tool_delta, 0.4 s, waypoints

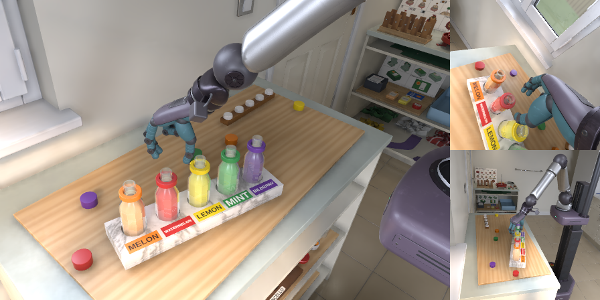R -77 454 577, 0 100 0, -96 0 29, 49, tips 15 14 125, 24 78 125, 6 79 126, -10 41 62, -22 39 55. Base. Camera 1491, 4 60 80, 100 -7 0

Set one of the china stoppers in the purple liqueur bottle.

R338478511500500526499t500500500i500500500m500501500r500500503l500500503 B500500500
